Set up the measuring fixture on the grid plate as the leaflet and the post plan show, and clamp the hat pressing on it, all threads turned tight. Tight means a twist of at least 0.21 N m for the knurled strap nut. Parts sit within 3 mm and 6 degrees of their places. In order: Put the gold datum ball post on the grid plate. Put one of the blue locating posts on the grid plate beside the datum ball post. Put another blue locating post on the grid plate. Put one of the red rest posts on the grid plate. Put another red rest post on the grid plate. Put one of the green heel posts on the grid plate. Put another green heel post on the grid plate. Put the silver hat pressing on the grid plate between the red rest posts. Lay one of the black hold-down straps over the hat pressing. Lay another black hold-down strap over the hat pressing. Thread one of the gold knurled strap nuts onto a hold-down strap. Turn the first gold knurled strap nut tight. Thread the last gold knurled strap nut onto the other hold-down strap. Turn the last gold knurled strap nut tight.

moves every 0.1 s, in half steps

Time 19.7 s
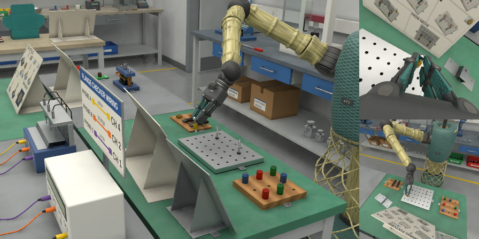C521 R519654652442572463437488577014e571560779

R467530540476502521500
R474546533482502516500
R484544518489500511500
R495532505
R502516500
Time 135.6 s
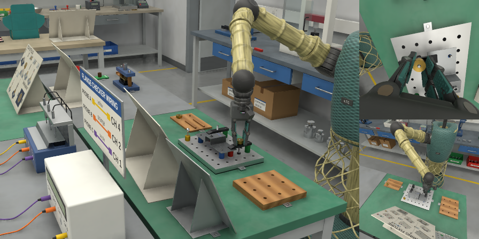C521 R559665624500600499400500509025e574556733

R504500498502610498500
R504500500502610498500
R504500500502608498500e540458465
R504500500504610498500
R504500500504610498500
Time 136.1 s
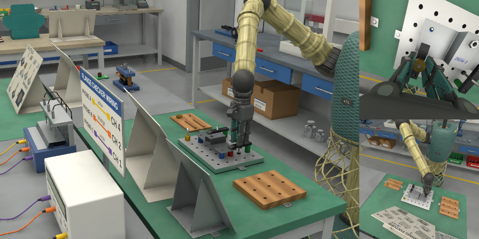C521 R559665624500600500457500590025e585545725

R504500500502610500500
R504502500502610500500e555460451
R504502500504612500500
R504502500504610500500
R504502500504608498500e558470445
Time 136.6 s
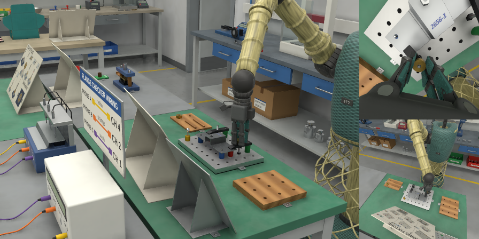C521 R559665624500600499557501582025e598535713

R504502500504610498500
R504502500504584500500
R502502500502540500500
hold
hold
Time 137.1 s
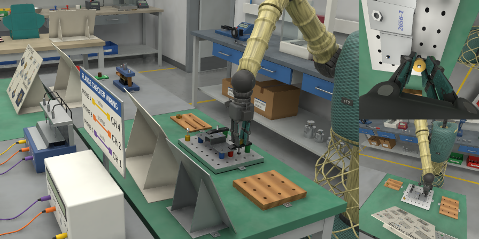C521 R559665624500600500593500536025e608531704

R502502500502500500511
hold
hold
hold
R502498500500490500500
